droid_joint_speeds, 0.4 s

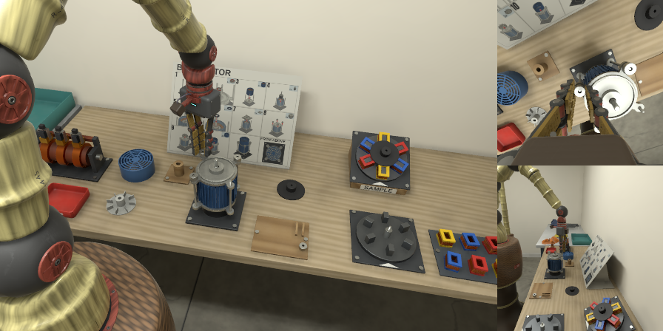R joints -10 9 34 96 0 40 11, 549 88 982, 0 0 -100, -2 -100 0, 18. Torso joints 264. Base. Camera -72 -399 1614, 66 36 -66, 51 -86 4

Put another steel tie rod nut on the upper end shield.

[0.00, 0.01, 0.00, -0.01, -0.01, 0.00, 2.09, 0.89, 0.000, 0.000, 0.000, 0.000]
